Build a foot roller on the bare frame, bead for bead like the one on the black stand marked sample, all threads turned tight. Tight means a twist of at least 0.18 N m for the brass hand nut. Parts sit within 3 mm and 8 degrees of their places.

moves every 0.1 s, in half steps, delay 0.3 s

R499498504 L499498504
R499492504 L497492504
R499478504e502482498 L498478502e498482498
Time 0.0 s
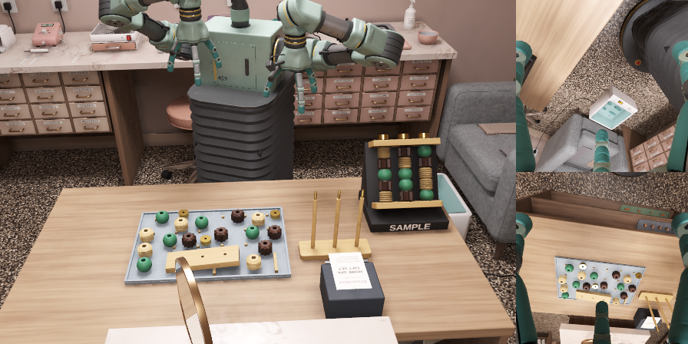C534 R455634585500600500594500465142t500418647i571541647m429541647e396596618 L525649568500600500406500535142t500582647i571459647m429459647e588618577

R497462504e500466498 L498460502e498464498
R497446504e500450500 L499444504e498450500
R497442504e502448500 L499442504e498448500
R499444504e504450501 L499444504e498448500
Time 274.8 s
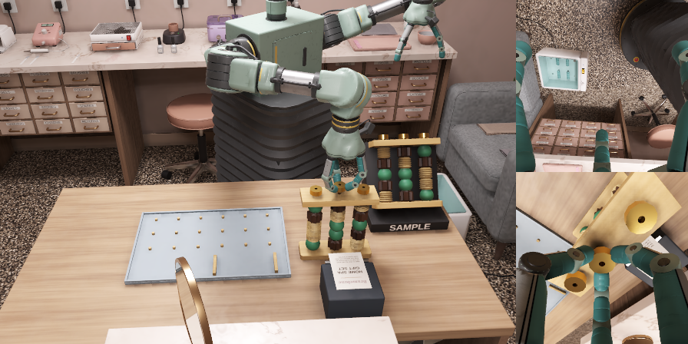C534 R546666482500600501518501402021t500482645i515510645m483509646e481606512 L622634614500600500421500439142t500582647i571459647m429459647e648603673

R498504502
hold
hold
hold
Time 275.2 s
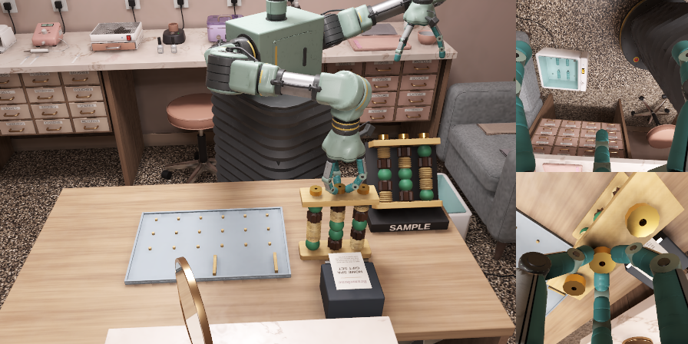C534 R546668482500600501518501402021t500482645i516510645m483509645e481607511 L622634614500600500421500439142t500582647i571459647m429459647e648603673

R498502502500508500500
R498502502500518500500
R498502502500536500500i472486481
R498502502500556500500t499521489m530482477
R498502502500584500500
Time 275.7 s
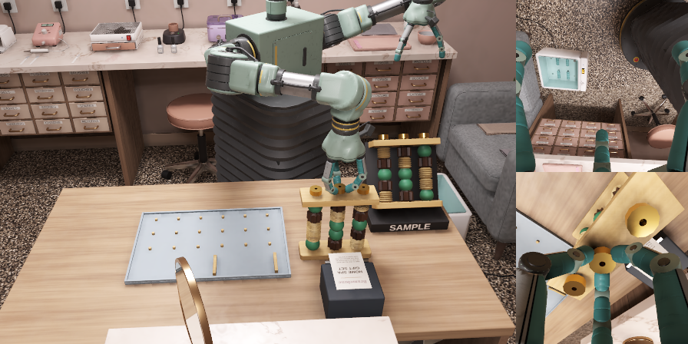C534 R546668482500600500517500401021t500482645i516509645m484510645e481607511 L622634614500600500421500439142t500582647i571459647m429459647e648603673

R498502502500608500500
R498502500500622500500
R498502500500626500500
R498502500500626500500
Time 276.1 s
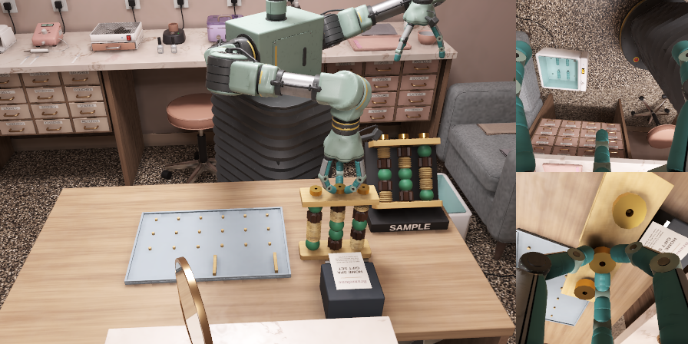C534 R546668482500600500483500401021t500482645i516509645m484510645e481607511 L622634614500600500421500439142t500582647i571459647m429459647e648603673

R498502502500628500500
R498502500500628500500
R498502502500628500500t499521489i471488481m529482478
R496502501500626500500
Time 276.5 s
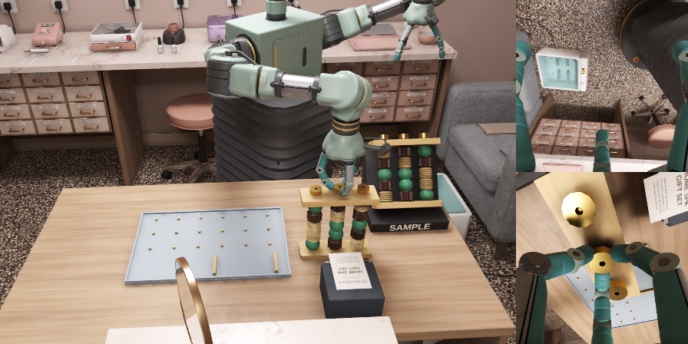C534 R546668482500600500417500444021t500482645i516509645m484510645e481609511 L622634614500600500421500439142t500582647i571459647m429459647e648603673

R496502501500626500500
R496502501500626500500
R496502501500628500500
R498502502500628500500
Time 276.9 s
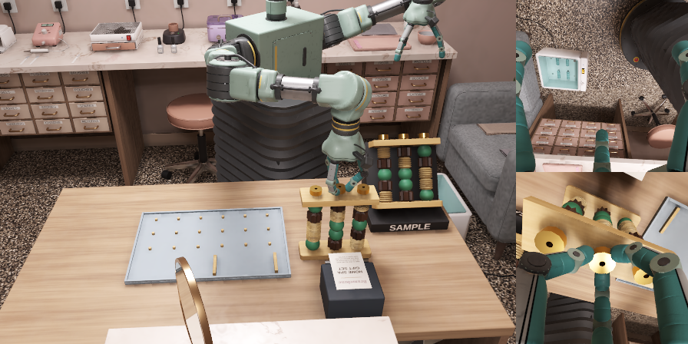C534 R546668482500600500403500523021t500482645i516509645m484510645e481611510 L622634614500600500421500439142t500582647i571459647m429459647e648603673

R498502502500628500500
R498502502500626500500
R498502502502626500500
R498502502502628500500
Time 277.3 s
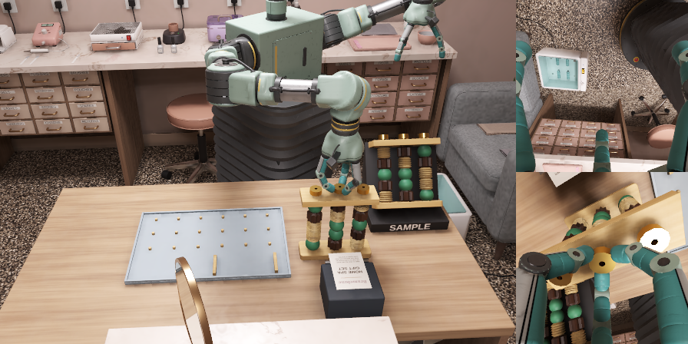C534 R545668482500600500451500587021t500482645i516509645m484509645e480614510 L622634614500600500421500439142t500582647i571459647m429459647e648603673

R498502502502628500500
R497502504500628502500
R497502504500626502500
R498502502500626500500
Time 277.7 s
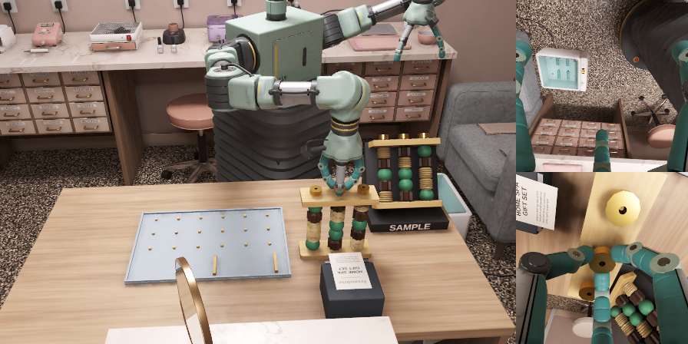C534 R545668482500600500531499595021t500482645i516509645m484509645e480616509 L622634614500600500421500439142t500582647i571459647m429459647e648603673

R498502502500628500500
R498502502502628500500t499520489i472488482m529483478
R498502502502628500500
R498502502500626500500
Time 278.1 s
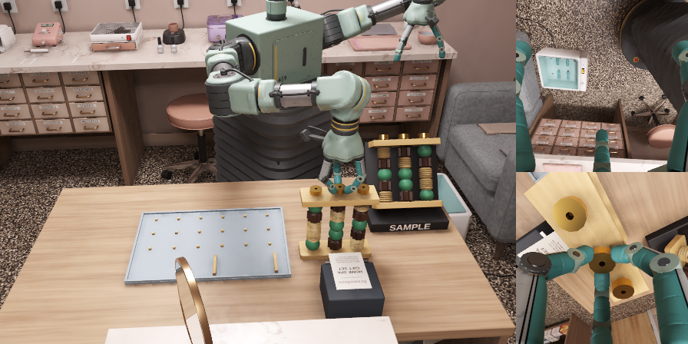C534 R545668482500600500591500542021t500482645i516509645m484509645e480619509 L622634614500600500421500439142t500582647i571459647m429459647e648603673

R498502502500620500500
R498502502500582500500
R498502502
hold
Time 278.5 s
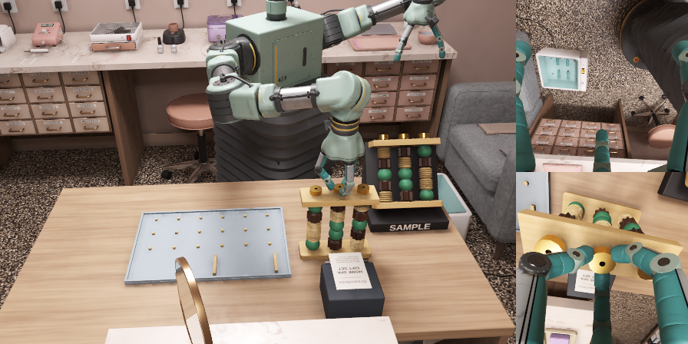C534 R545668482500600500592500462021t500482645i516509645m484509645e481623508 L622634614500600500421500439142t500582647i571459647m429459647e648603673

hold
R498498502500494500500t499516492i478490487m524487484
R498494502500482500500t500505498i492496497m509495496
R498492500500464500500t500499500i501500500m499500500
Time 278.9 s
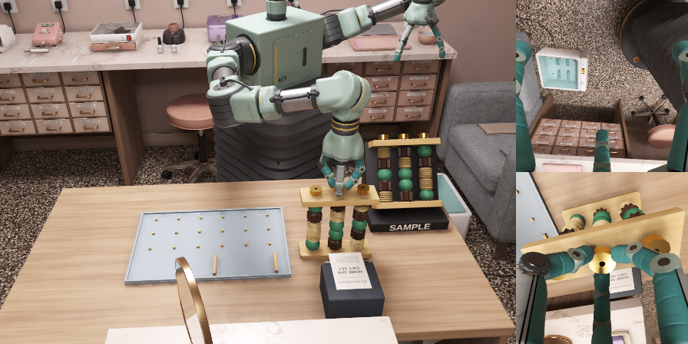C534 R546668482500600500573500432021t500482645i516509645m484509645e481625508 L622634614500600500421500439142t500582647i571459647m429459647e648603673

R498490500500446500500t500498500i502501500m499501500
R498490500500416500500t500497500i502501500m498502500e508490501
R498492502500392500500t500497500i503502500m498502500
R498496502500376500500t500494500i505503500m495503500
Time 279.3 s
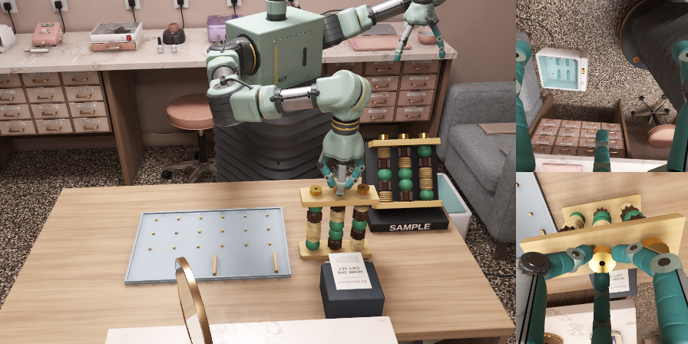C534 R546668482500600500580500440023t500480646i517510646m482510646e481624508 L622634614500600500421500439142t500582647i571459647m429459647e648603673

R498498502500372500500i505503500
R498498502500372500500t500496501i504502501
R498496502500372498500m498501501
R498498502500372500500
